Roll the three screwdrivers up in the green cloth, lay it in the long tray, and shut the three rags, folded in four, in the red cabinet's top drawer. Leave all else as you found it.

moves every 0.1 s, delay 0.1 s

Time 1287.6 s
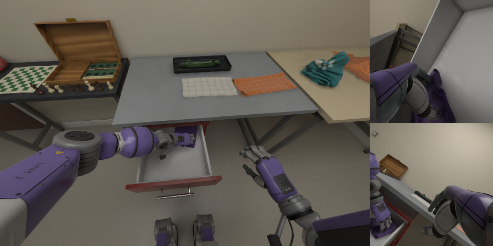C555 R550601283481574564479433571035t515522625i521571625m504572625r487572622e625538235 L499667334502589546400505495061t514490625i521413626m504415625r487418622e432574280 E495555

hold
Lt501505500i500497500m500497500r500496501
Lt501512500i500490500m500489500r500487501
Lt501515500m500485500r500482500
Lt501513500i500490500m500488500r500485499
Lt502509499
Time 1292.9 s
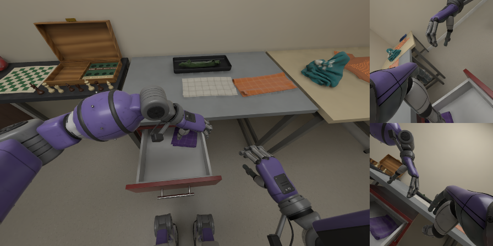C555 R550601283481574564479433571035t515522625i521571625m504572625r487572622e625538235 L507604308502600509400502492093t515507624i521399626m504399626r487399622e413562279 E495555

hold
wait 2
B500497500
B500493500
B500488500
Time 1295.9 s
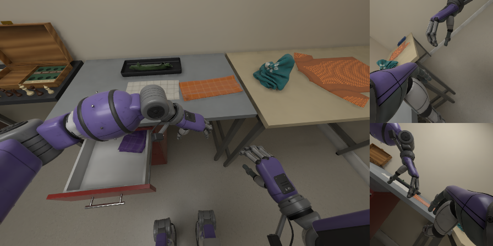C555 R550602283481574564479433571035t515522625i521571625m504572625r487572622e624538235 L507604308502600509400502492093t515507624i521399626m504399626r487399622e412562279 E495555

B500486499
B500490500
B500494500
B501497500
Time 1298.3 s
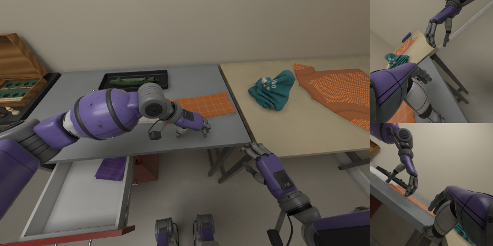C555 R550601287481574564479433571041t515519625i521575626m504575625r487576622e625538236 L505602309502600508400502493084t515502624i521404626m504402626r487402622e412561279 E495555

R507490542 L472487514497500501500t500488500i500510500m500511500r500512500
R506490542t500499500 L471487515497499501500t500494500i500510500m500512500r500511500
R505491541 L470488515497499501500t500495500i500509500m500505500r500505500
R502492538 L471490514497500500500t500496500i500503500m500505500r500504500
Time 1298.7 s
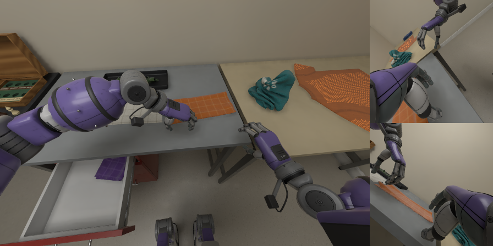C555 R553597304481574564479433571050t515514625i521579626m504579625r487580622e625533238 L494597314501600505400501492057t515490624i521418626m504418626r487418622e406557277 E495555

R501492534500499500500 L472491513497500500500t500499500m500501500
R500493531499498499500 L473493514497500501500t500494499i500503499m500504499
R499494528498497498500 L474495514498500501500t500499500i500501500m500501500
R497494525495494496500 L474496514t500495500i500503500m500502500
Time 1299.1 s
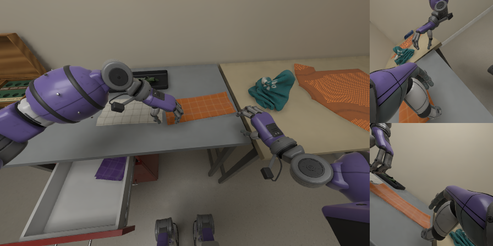C555 R553594318480575563477434572050t515514625i521579626m504579625r487580622e625534240 L482594320500600501400501492049t515485624i521421625m504421625r487420622e401553275 E495555

R494494522492491494500 L473497514t500501500i500499500m500499500
R491493521490489493500 L473497514t500501500
R488493519490488494500 L474498513m500499500
R487493517491489495500 L475498513e495493498
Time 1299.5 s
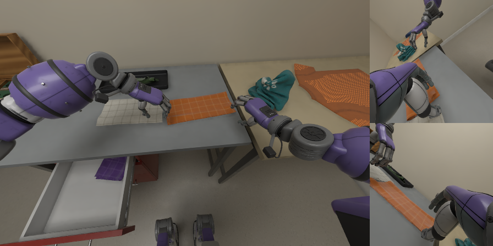C555 R550592327479584550462446575050t515514625i521579626m504579625r487580622e625535242 L471593326501600500400501492049t515485624i521421625m504420625r487420622e398551272 E495555

R486494515491490495500 L477498512
R485495514491490494500 L478498512
R483496515491489494500 L477498513
R482497514491488494500 L477499512
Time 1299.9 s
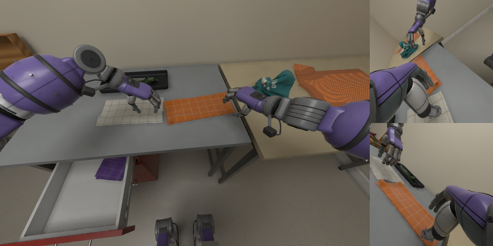C555 R544590333480591536446459574050t515514625i521579626m504579625r487580622e623539249 L460592331500600500400501492050t515485624i521420625m504420625r487420622e396549272 E495555

R482497513490488494500 L479499512
R482497512490488493500e486501533 L481499511
R483497513490488493500 L483499511
R484498513491487494500 L484500510
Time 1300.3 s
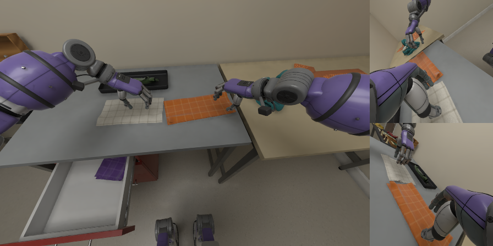C555 R537589338484597519431475568050t515514625i521579626m504579625r487580622e617541262 L452591336500600500400501492050t515485624i521420625m504420625r487420622e396548272 E495555

R485500512494485495500 L486500510
R486501512497484496500 L487501509
R487501512499484496500 L488501509
R488502511500484497500 L489502508
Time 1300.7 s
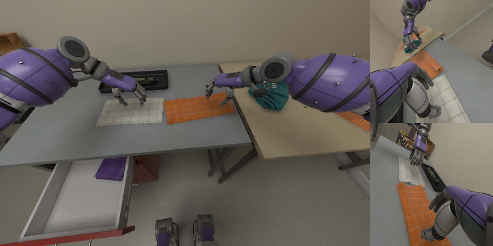C555 R531589343488599508416485553050t515514625i521579626m504579625r487580622e610543274 L446591340500600500400500492050t515485624i521420625m504420625r487420622e397548273 E495555

R488504511499483497500 L489503508500501500500
R488505511499484497500 L489504508
R487505511500484496500 L490504508
R488506510500484496500 L491505507
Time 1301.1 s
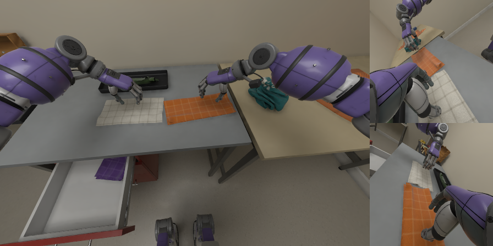C555 R526591348491599505405490531050t515514625i521579626m504579625r487580622e602545283 L441593344501600500400501493050t515485624i521420625m504420625r487420622e399548275 E495555

R488507509499484497500 L491505506
R488507509499484497500 L492506506
R489508509500484497500 L493506506
R488509509500483496500 L494507506
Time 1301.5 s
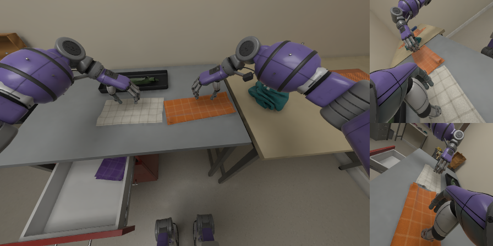C555 R521593352495600502400495507050t515514625i521579626m504579625r487580622e591547291 L437595347501600500400501493050t515485624i521420625m504420625r487420622e400548276 E495555

R489511508499483496500 L495508505
R490509507499486497500 L497507504
R493507505500489498500 L499506503
R495505503500493498500
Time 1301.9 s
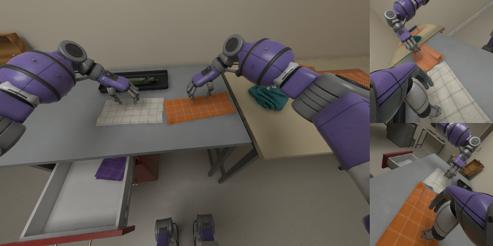C555 R517598355499600500401499484050t515514625i521579626m504579625r487580622e578548298 L436598349501600500400501493050t515485624i521420625m504420625r487420622e403548278 E495555

hold
hold
hold
hold
hold
